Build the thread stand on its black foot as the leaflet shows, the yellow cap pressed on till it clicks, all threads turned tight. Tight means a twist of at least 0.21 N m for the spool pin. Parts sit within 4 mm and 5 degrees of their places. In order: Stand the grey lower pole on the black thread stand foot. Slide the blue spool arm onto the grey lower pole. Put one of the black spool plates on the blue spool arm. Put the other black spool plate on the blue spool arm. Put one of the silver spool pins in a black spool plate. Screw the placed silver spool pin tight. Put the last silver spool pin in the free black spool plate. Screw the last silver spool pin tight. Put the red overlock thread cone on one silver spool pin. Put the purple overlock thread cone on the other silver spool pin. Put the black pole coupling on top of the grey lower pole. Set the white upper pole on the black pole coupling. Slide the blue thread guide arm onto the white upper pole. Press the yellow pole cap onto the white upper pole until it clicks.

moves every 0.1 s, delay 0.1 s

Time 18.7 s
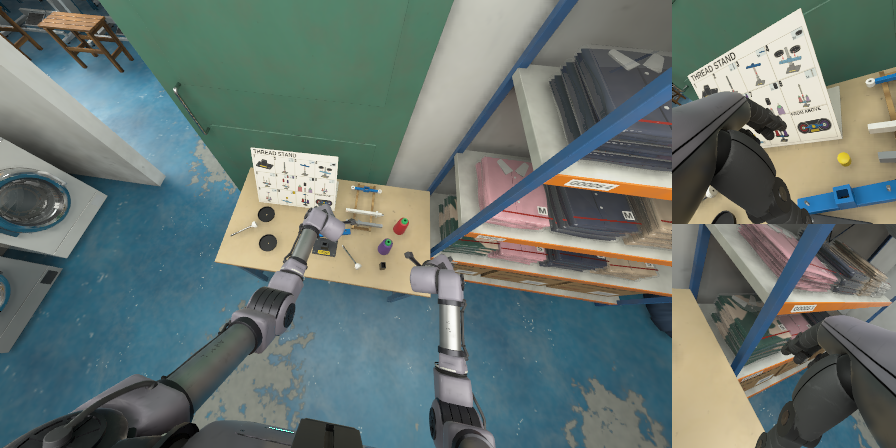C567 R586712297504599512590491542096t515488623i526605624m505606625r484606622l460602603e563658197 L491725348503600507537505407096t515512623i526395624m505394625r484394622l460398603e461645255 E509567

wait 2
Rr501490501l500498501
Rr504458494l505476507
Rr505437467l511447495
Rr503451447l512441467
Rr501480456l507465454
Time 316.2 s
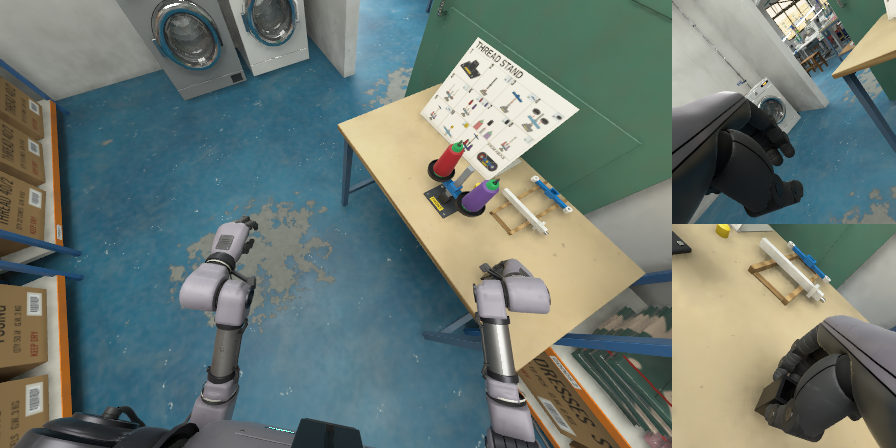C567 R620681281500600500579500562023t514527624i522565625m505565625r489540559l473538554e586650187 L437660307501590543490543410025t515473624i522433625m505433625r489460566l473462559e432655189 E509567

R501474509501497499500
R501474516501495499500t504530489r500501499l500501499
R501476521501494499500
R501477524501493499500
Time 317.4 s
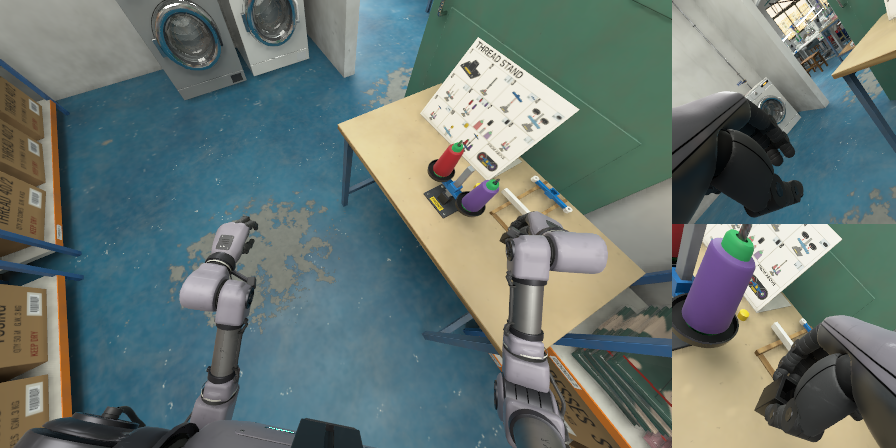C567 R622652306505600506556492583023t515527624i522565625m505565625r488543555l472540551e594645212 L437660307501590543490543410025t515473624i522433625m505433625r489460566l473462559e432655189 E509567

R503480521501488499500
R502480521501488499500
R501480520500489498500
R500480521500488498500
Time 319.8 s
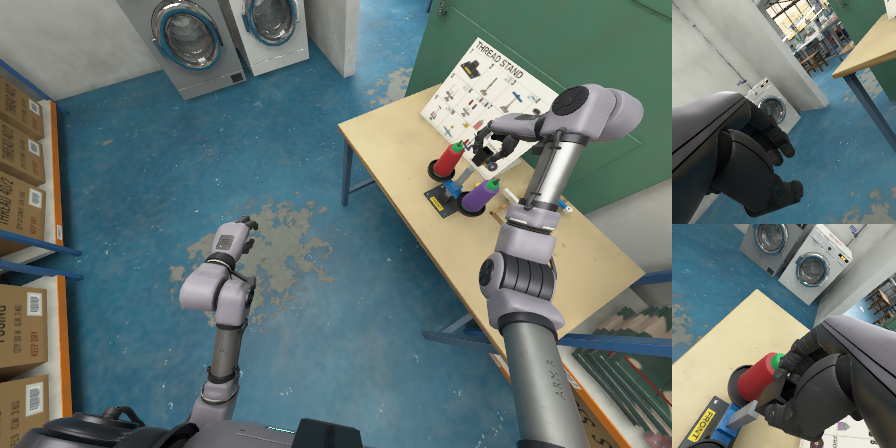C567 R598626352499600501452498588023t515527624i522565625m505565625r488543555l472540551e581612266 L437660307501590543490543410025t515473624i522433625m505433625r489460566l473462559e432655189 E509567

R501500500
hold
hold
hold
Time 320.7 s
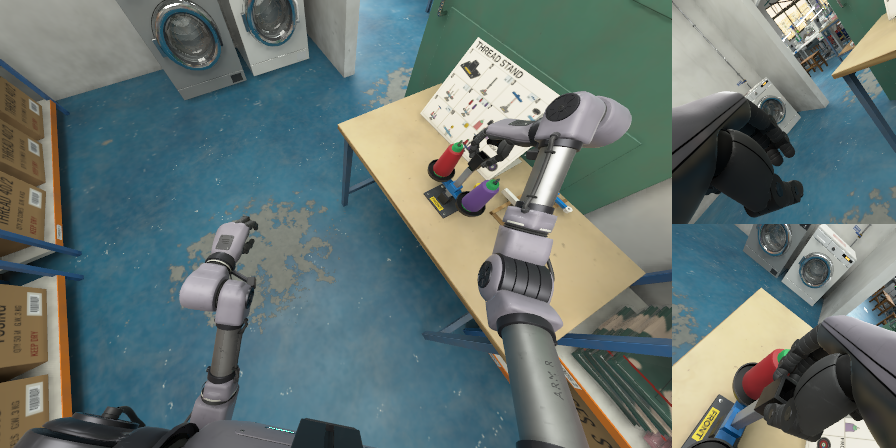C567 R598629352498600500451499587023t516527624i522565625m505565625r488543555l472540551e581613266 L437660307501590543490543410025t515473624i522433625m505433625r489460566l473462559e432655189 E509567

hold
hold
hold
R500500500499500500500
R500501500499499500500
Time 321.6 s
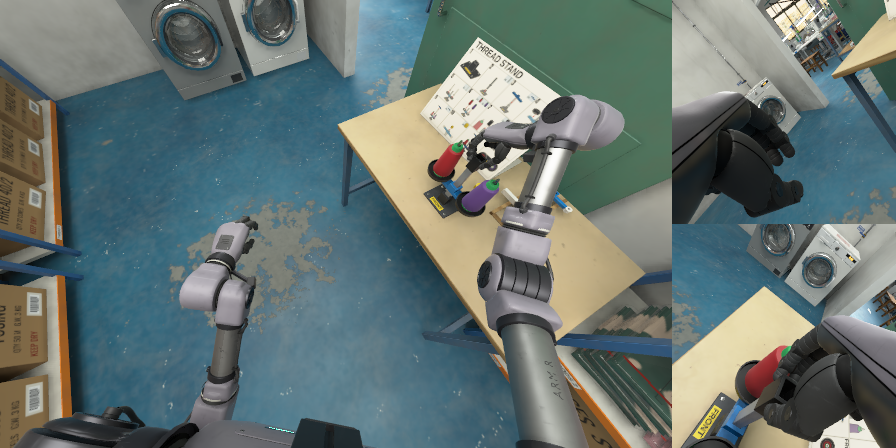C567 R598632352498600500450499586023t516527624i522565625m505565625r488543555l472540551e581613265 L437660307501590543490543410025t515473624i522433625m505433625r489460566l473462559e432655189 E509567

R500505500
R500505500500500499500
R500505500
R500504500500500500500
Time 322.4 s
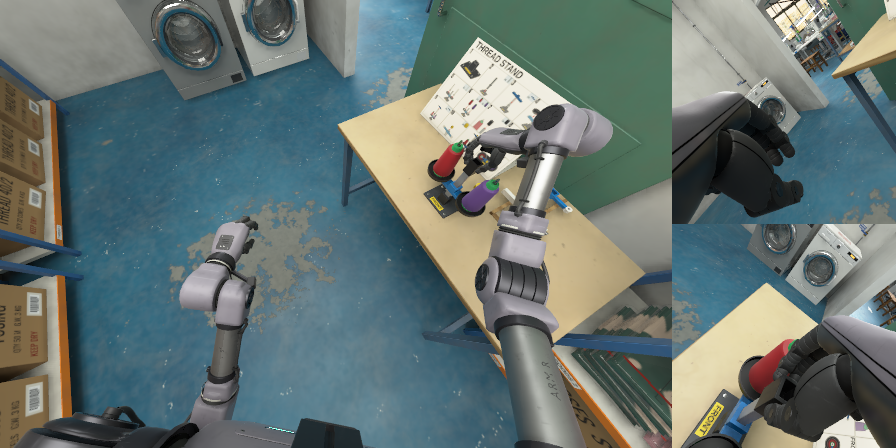C567 R598636352499600499450500586023t515527624i522565625m505565625r488543555l472540551e580615265 L437660307501590543490543410025t515473624i522433625m505433625r489460566l473462559e432655189 E509567

hold
R500502500
hold
hold
R500500500
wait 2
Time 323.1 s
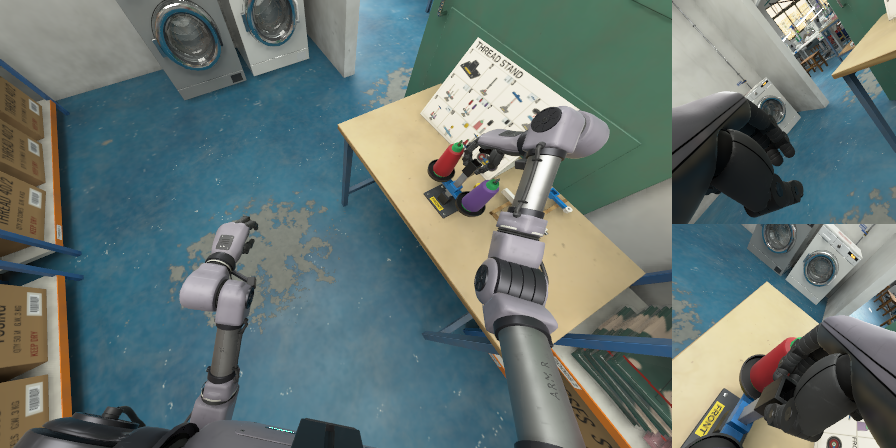C567 R598637352499600499450500586023t515527624i522565625m505565625r488543555l472540551e580615264 L437660307501590543490543410025t515473624i522433625m505433625r489460566l473462559e432655189 E509567

hold
Rt501519495i499490498m500491497
Rt500503500i500498500m500498500
Rt500499500i500501500m500501500
hold
Rt500500499i500501499m500501499
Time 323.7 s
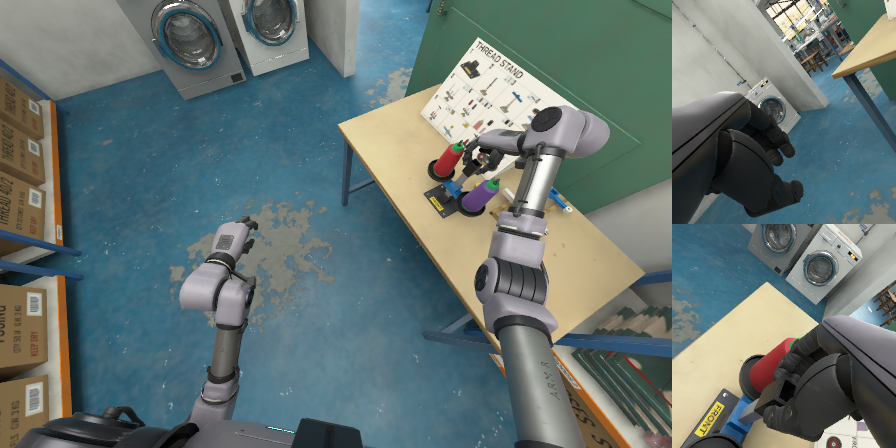C567 R598637352499600499450500586027t515525625i522567626m505566626r488543555l472540551e580615264 L437660307501590543490543410025t515473624i522433625m505433625r489460566l473462559e432655189 E509567

Ri500501500m500501500
Rt500497500i500504500m500504500
Rt500494500i501506500m500506500r500498504l500499503
Rt500496500i500504500r500497506l501498505
Rm500502500r500498507l501498506
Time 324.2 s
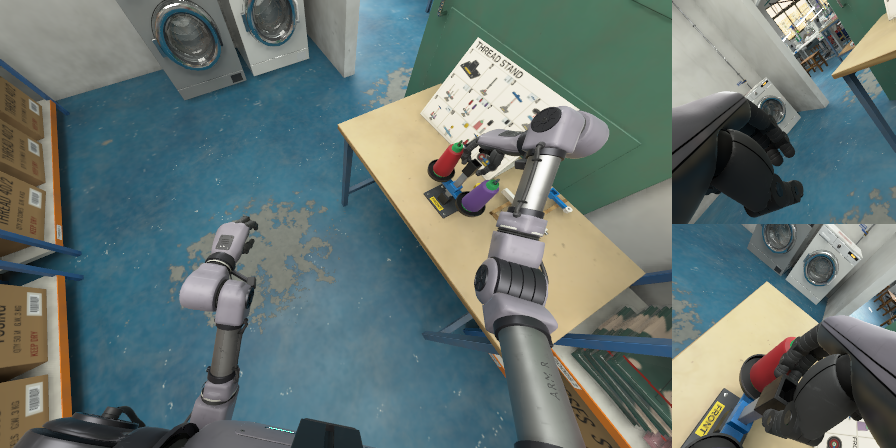C567 R598637352499600499450500586036t515521624i523572625m505572625r488541558l472539553e580615264 L437660307501590543490543410025t515473624i522433625m505433625r489460566l473462559e432655189 E509567

Rt500501500r500499506
Rr500500504l500500503
Rl500500502
hold
Rr500500501
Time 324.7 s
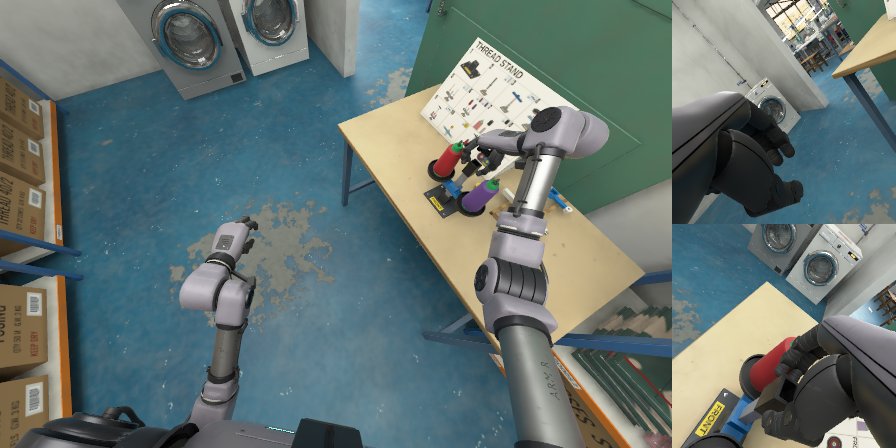C567 R598637352499600499450500586037t515521624i523573625m505573625r489540565l473538559e580615264 L437660307501590543490543410025t515473624i522433625m505433625r489460566l473462559e432655189 E509567

R500498500t500497500i500503500m500503500
R500492500
R500485500
R500476500t500498500i500502500m500502500
R503472499500502500500
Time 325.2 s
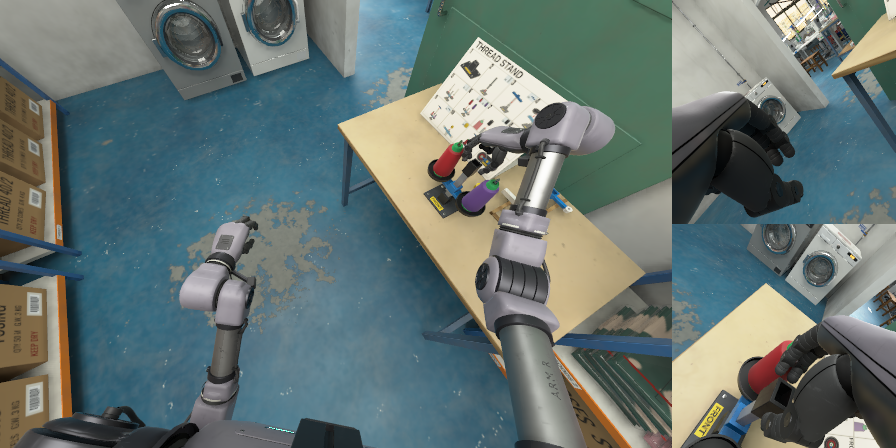C567 R598634352499600499450500586042t515518624i523575625m505576625r489540566l473538559e581614265 L437660307501590543490543410025t515473624i522433625m505433625r489460566l473462559e432655189 E509567

R510474498500505501500
R517478496500509502500
R522488494500512502500
R524496492501514502500
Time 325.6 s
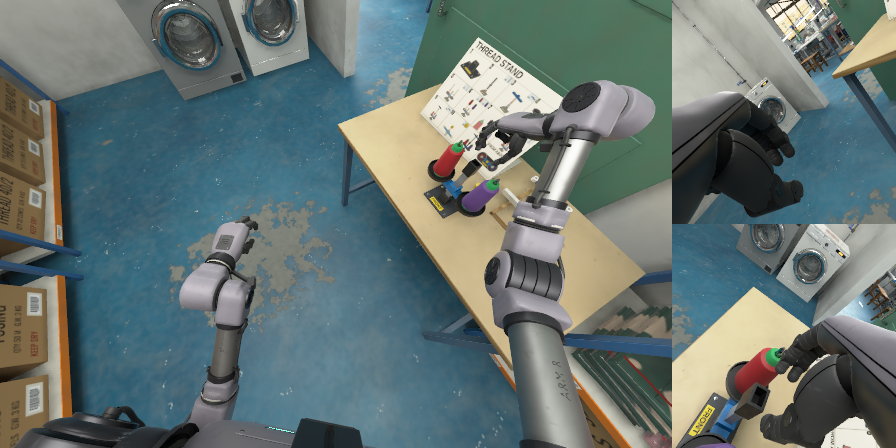C567 R602623351497600500457499590044t515517624i523577625m505577625r489540566l473538559e583609266 L437660307501590543490543410025t515473624i522433625m505433625r489460566l473462559e432655189 E509567

R523501491501515503500
R522504490500516504500m500499500
R519506490500515504500
R517508489501515503500
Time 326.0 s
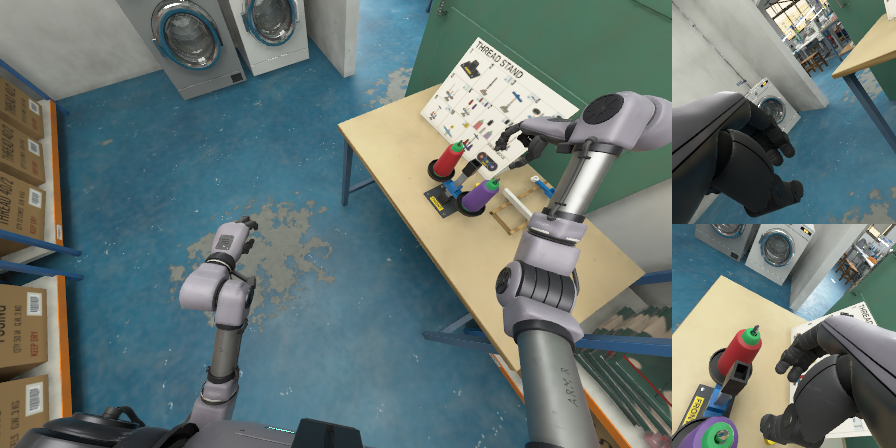C567 R612622348493600502478497597044t515517624i523577625m505577625r489540566l473538559e589612261 L437660307501590543490543410025t515473624i522433625m505433625r489460566l473462559e432655189 E509567

R515510488500515503500
R513512487500514503500t500501500i500499500
R512513488501514503500
R510514487501514504500
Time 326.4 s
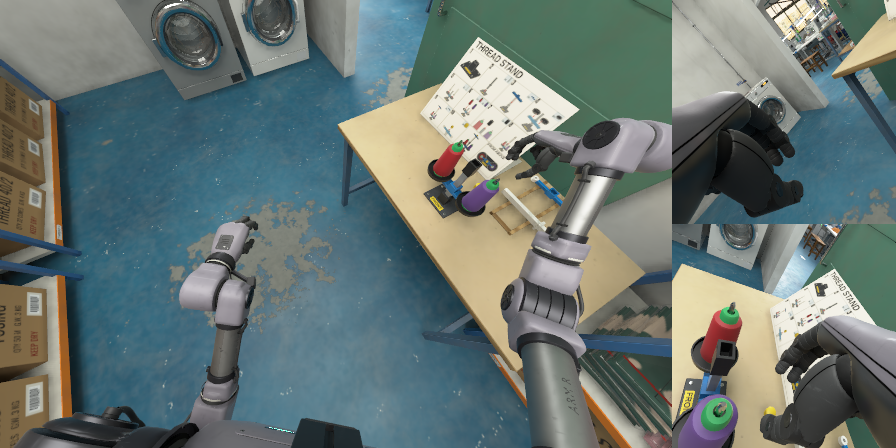C567 R619626342489599504501496600044t515517624i523577625m505576625r489540566l473538559e594619254 L437660307501590543490543410025t515473624i522433625m505433625r489460566l473462559e432655189 E509567

R509516486500514504500
R508518486500514504500
R507519485501515504500
R505519485501515504500
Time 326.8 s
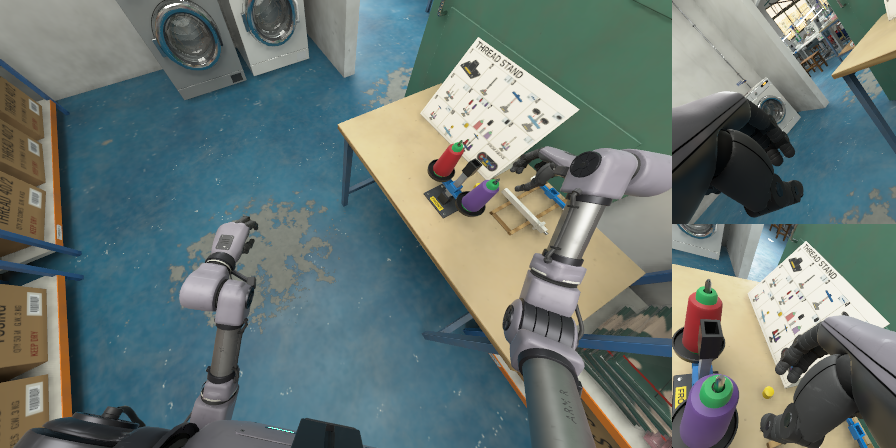C567 R623633337484598508523496597043t515518624i523576625m505576625r489540566l473538559e596626244 L437660307501590543490543410025t515473624i522433625m505433625r489460566l473462559e432655189 E509567

R504520485501514504500
R504521485501514504500
R503521485501514503500m500499500
R502520485501514503500
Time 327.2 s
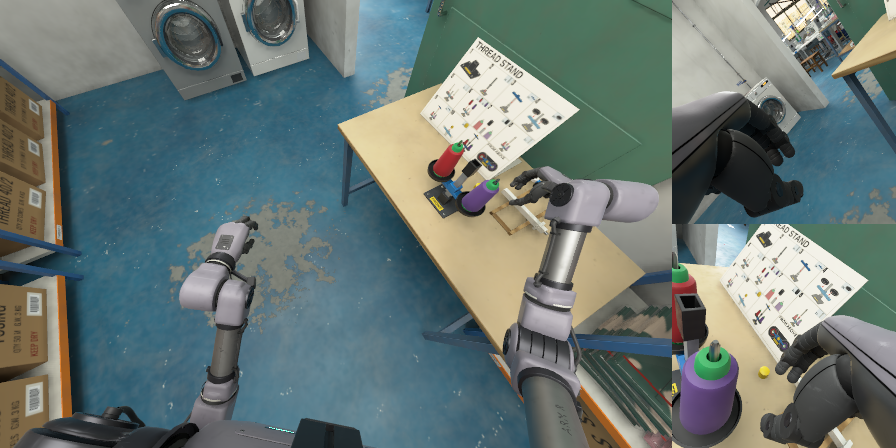C567 R625642330481597514544496590043t515518624i523576625m505576625r489540566l473538559e598633233 L437660307501590543490543410025t515473624i522433625m505433625r489460566l473462559e432655189 E509567

R502520485502513504500
R502520485502513504500t500501500i500499500
R502519486502514503500t500505500i500497500m500498500r500500499l500500499
R502519487502514504500t500501500i500499500m500500501r500501500l500500501
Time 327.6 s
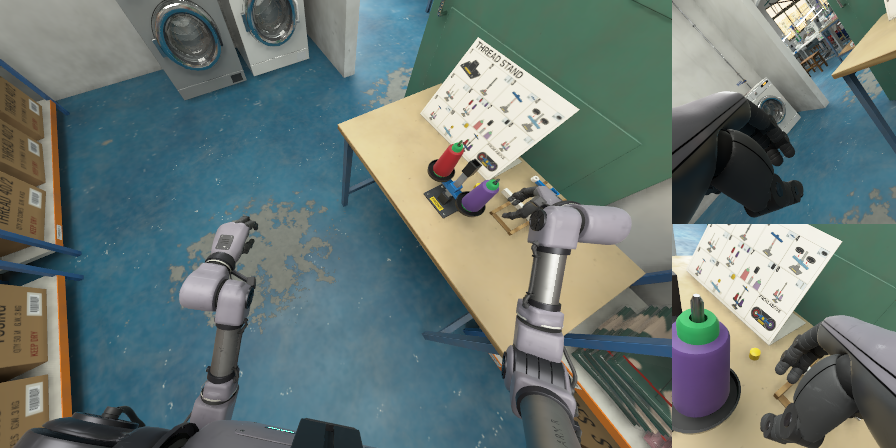C567 R626651324479596521562497578042t515518624i523576625m505575625r489540566l473538559e597639223 L437660307501590543490543410025t515473624i522433625m505433625r489460566l473462559e432655189 E509567

R502519486503513504500m500501500r500501500l500500501
R502519485503513504500m500501500r500500501
R502518486503514504500m500500499
R502517487503513504500m500499500
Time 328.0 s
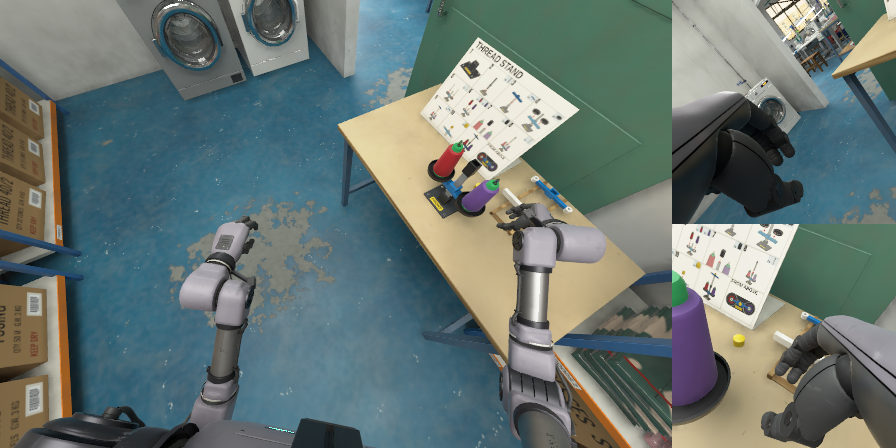C567 R626659318479593529577498563040t515519624i523574625m505575625r489541566l473538560e596643213 L437660307501590543490543410025t515473624i522433625m505433625r489460566l473462559e432655189 E509567

R502515488503512503500
R502511491502509502500
R501506496501505501500
hold
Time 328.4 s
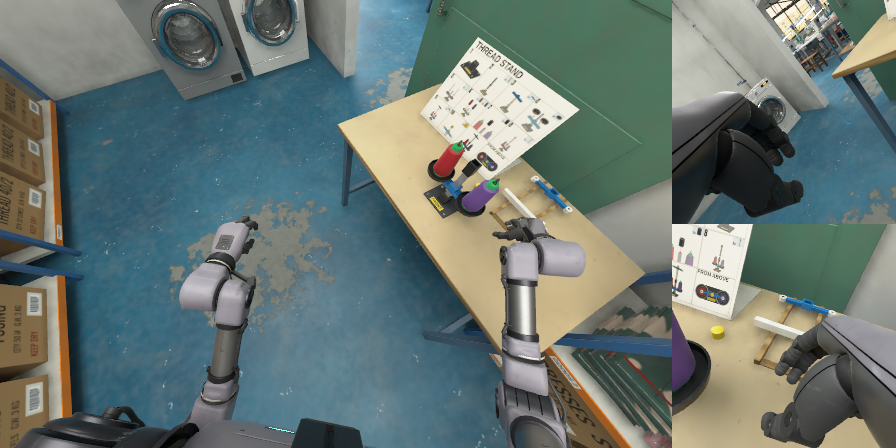C567 R627665313480591537587500548040t515519624i523574625m505574625r489540566l473538560e594646207 L437660307501590543490543410025t515473624i522433625m505433625r489460566l473462559e432655189 E509567

R500500500
hold
B501498500
B507491500
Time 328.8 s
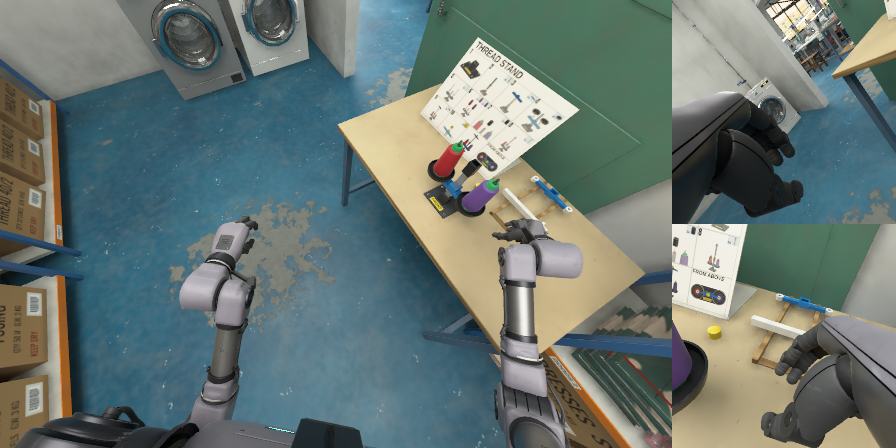C567 R627665313480591537588500547040t515519624i523574625m505574625r489540566l473538560e593646207 L437660307501590543490543410025t515473624i522433625m505433625r489460566l473462559e432655189 E509567

B515480500
B523468499
B528459499
B533453500
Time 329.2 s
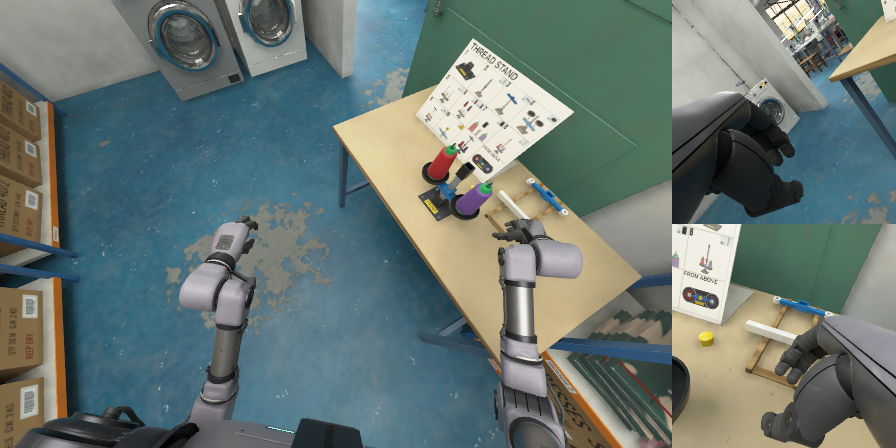C567 R627666313480591537588500547040t515519624i523574625m505574625r489540566l473538560e594646207 L437660307501590543490543410025t515473624i522433625m505433625r489460566l473462559e432655189 E509567

B534453500
B532456499
B528461499
B522469500
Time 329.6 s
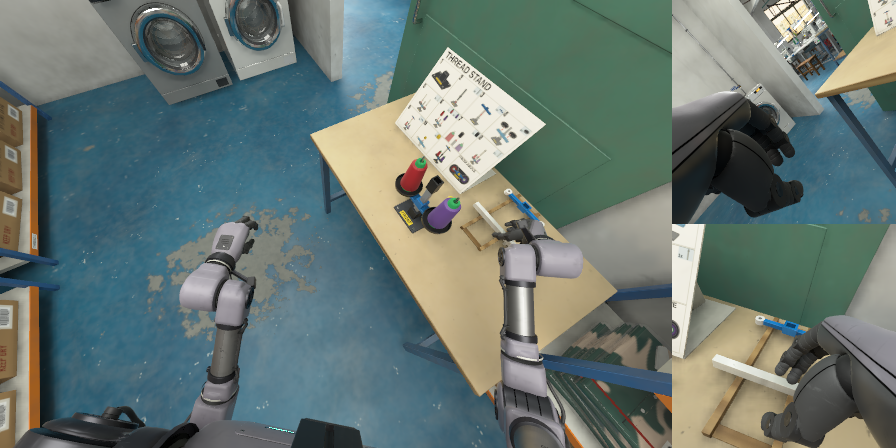C566 R628665313481591537588499547040t515519624i523575625m505574625r489540567l473538560e593646206 L437660307501590543490543410025t515473624i522433625m505433625r489460566l473462559e432655189 E509567

B514479500
B506491500
hold
hold
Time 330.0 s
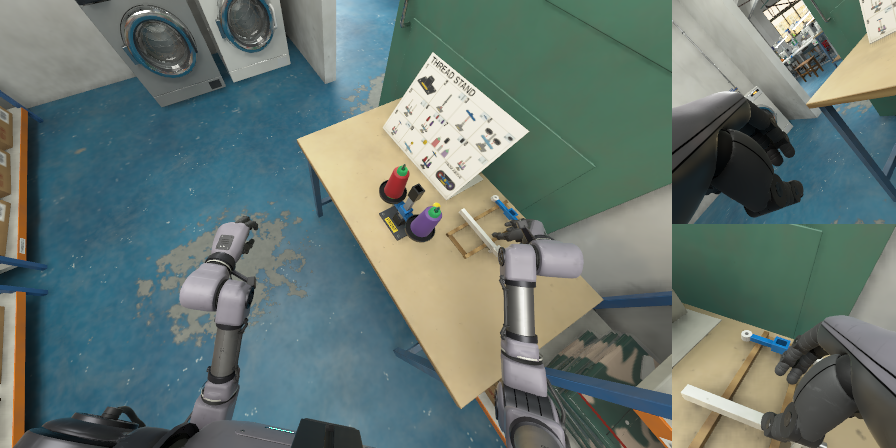C566 R628665313481591537588499547040t515519624i523575625m505574625r489540567l473538560e593646206 L437661307501590543490543410025t515473624i522433625m505433625r489460566l473462559e432655189 E509567

hold
hold
hold
R500500500
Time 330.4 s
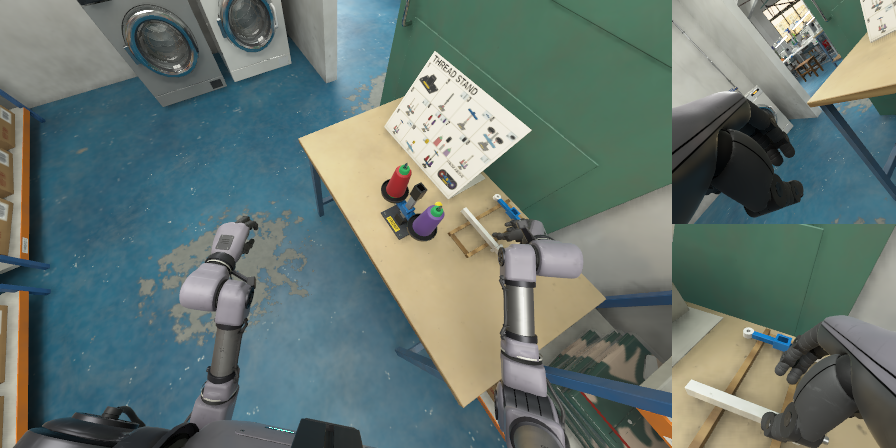C567 R628665313480591537588500547040t515519624i523575625m505574625r489540567l473538560e593646207 L437660307501590543490543410025t515473624i522433625m505433625r489460566l473462559e432655189 E509567

hold
hold
hold
R499509502
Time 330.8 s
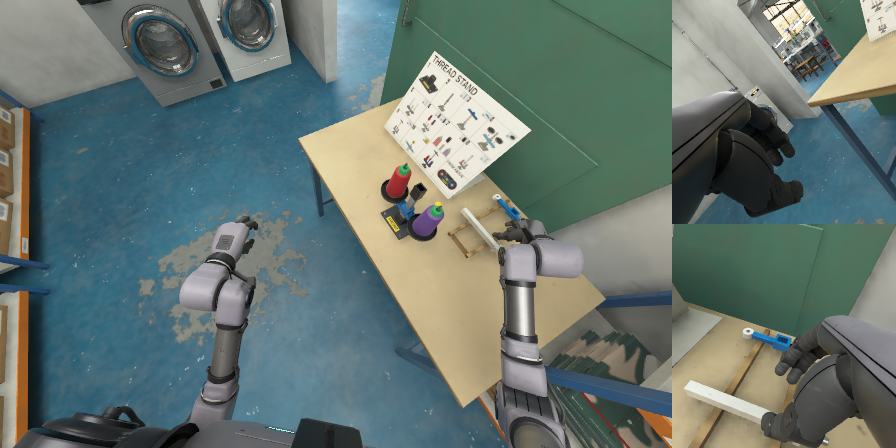C567 R628665313480591537588500547040t515519624i523575625m505574625r489540566l473538560e593646207 L437660307501590543490543410025t515473624i522433625m505433625r489460566l473462559e432655189 E509567

R497518504
R496518504
R498515503
R500509502
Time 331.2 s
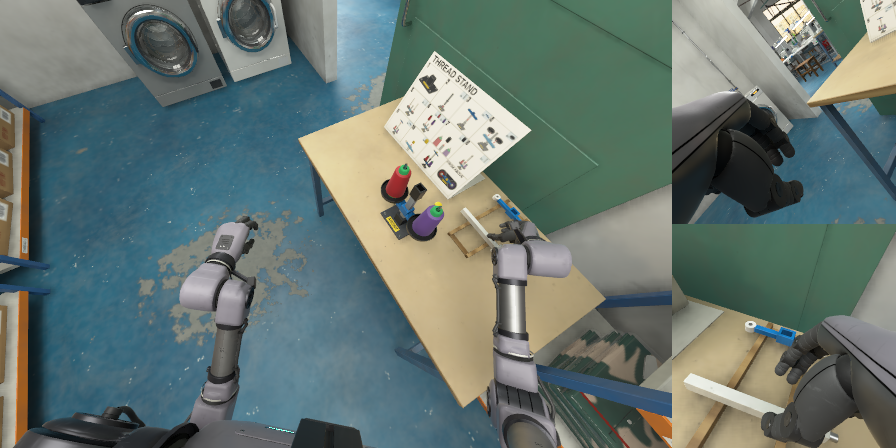C567 R627671314480591537588500547040t515519624i523575625m505574625r489540567l473538560e590648208 L437660307501590543490543410025t515473624i522433625m505433625r489460566l473462559e432655189 E509567

R500504501
hold
hold
hold
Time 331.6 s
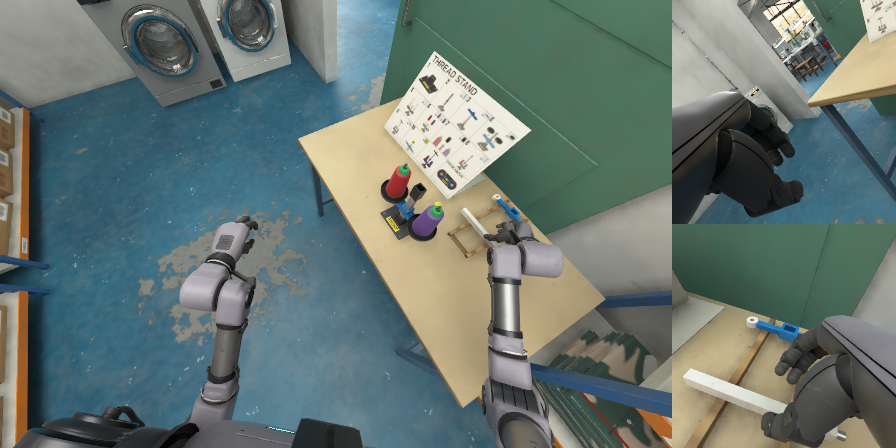C567 R626674315480591537588500547040t515519624i523575625m505574625r489540567l473538560e589648208 L437660307501590543490543410025t515473624i522433625m505433625r489460566l473462559e432655189 E509567

R499508502500500501500t500501500i500499500m500499500
R498515503t501507499i500496499m500496499r500500498l500500499
R497515503t500502500i500497500m500497500r500500499
R498511502t500504500i500498500m500498500
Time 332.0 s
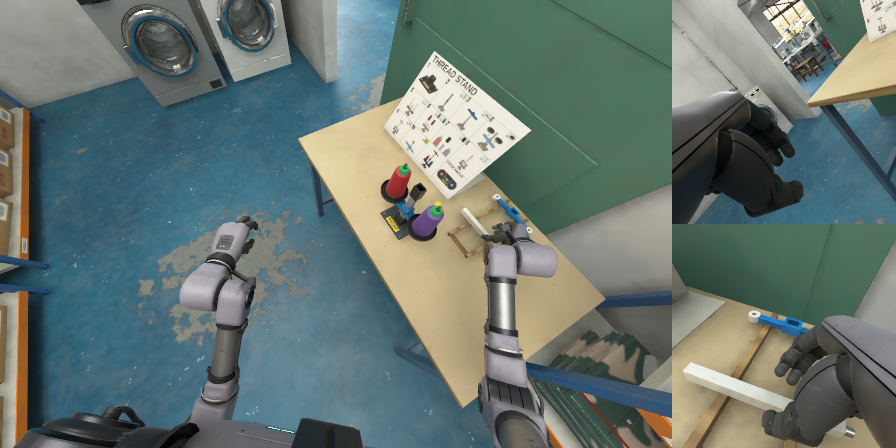C567 R626678315480591537588500547034t515523624i523572625m505572625r489540565l473538559e587649209 L437660307501590543490543410025t515473624i522433625m505433625r489460566l473462559e432655189 E509567

R499510502t501512498i499494499m500494498r500500498l500500498
R500509501t500500501i500498500m500498500r500500501l500500501
R500505501t500501500i500498500m500498500r500500501l500500501
R500502500t500510498i500494499m500494499r500500499l500500499
